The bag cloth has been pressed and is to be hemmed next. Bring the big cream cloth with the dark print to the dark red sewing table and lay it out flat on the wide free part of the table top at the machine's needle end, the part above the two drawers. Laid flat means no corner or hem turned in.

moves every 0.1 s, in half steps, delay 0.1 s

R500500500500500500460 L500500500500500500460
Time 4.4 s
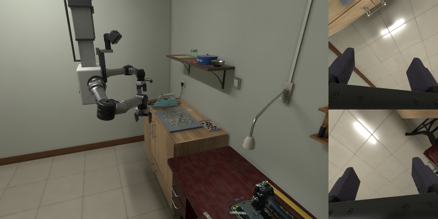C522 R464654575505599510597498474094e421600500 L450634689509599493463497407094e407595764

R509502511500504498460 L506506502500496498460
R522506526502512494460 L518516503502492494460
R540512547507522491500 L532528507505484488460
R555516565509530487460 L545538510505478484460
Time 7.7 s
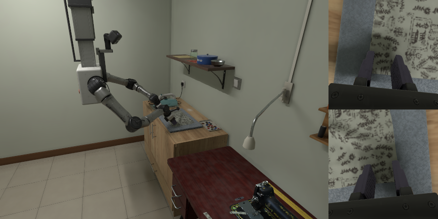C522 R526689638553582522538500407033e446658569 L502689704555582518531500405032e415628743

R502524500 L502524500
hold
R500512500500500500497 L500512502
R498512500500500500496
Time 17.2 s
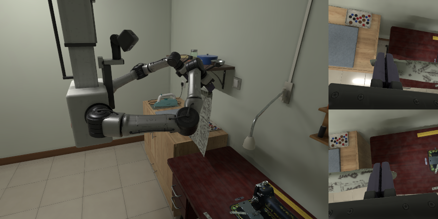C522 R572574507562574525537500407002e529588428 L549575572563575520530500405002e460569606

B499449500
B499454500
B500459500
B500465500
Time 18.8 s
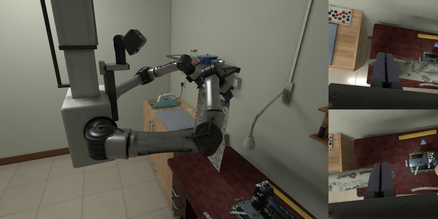C522 R583574476562574525537500407002e539588400 L560574540563575520530500405002e469569577

hold
R502500498 L502500502
R538510505503502490500 L537508511505500490500
R589524515508502479500 L588522523508500477500
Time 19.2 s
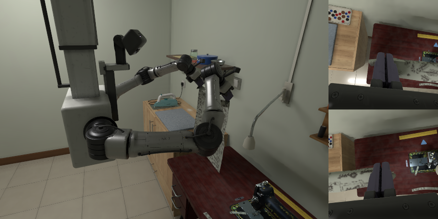C522 R583574476563574525537501407002e539589400 L561574540564574520530499405002e470570576

R638532527510502471500 L638532535510500469500
R668530533513502465500 L667530541511500465500
R658524533511500467500 L657524541511500467500
R628518526508500473500 L626518534510500473500
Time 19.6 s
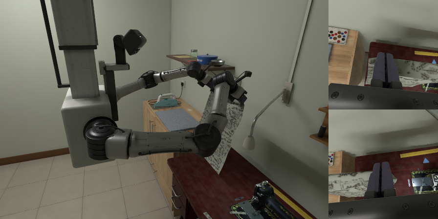C522 R612580482576558530536501407002e539592408 L589580547578558524530499404002e482577564

R605514520508500479500 L602514528508500479500
R587514517505502484500 L584514523505498482500
R552516508503502490500 L551518514
R512530497 L509530507502498498500
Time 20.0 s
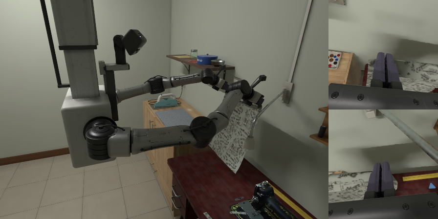C522 R632583487582547532536500407002e537589420 L609583552585546526529499404002e491580549

R477558488498500506500 L474556496500500506500
R457588481495500514500 L455586488497500514500e473536558
R449622480493500517500 L447622488496500520500e473548558
R449650480490500519500 L447650486494500522500
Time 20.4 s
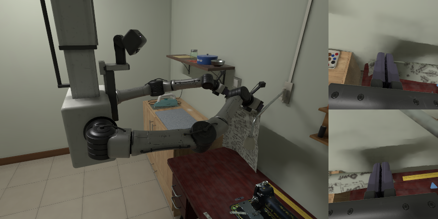C522 R627597485580551532536501407002e538601411 L604597550582551525529500404002e487587558

R455658480490500521500 L453660488494500522500
R459648483492500521500 L457648489494500522500
R455620480492500519500 L453618488494498520500
R453586480493500515500 L451586488495498516500
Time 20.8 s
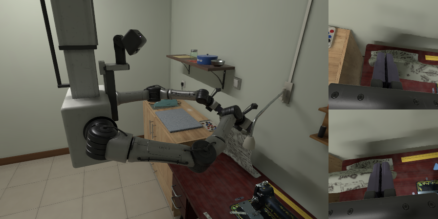C522 R619624482573562529536501407002e537613406 L596624547575562523529500404002e484598563

R469546486 L466546493497500510500
hold
hold
hold
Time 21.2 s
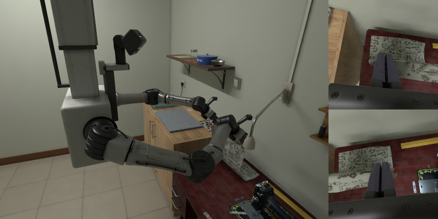C522 R613635480569567527537500407002e535619401 L590635545571568521529500404002e481603566

hold
hold
L500500504
hold
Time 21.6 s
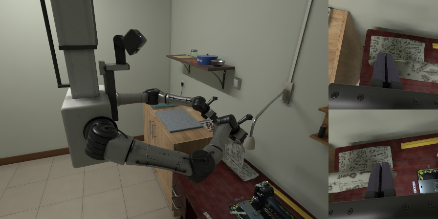C522 R613635480569568527537500407002e535619401 L590635545571568521529500404002e481603566

hold
R500500496
hold
hold
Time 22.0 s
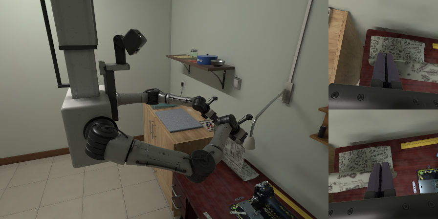C522 R613635480569567527537500407002e535619401 L590635545571568521529500404002e481603566

hold
hold
hold
hold
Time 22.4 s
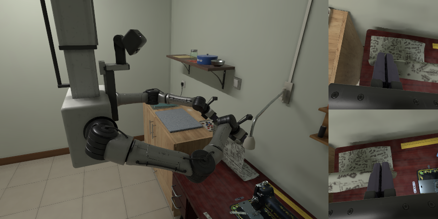C522 R613635480569567527537500407002e535619401 L590635545571568521529500404002e481603566

hold
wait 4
R487514491498500502500 L482514499500498502500
R469532486498500504500 L464532493500498504500
R446554478498500506500 L441554485500498506500e474518530
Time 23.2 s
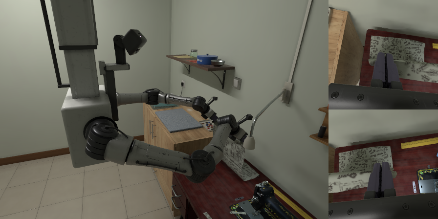C522 R612636480568568527537500407002e535619401 L589636545570568521529499404002e481604566

R432568475495500508500 L425568480499498508500
R424576472495498508500 L416574477497496510500
R420578472495498510500 L412580477497496510500
R418580469495498510500 L414580475497498510500
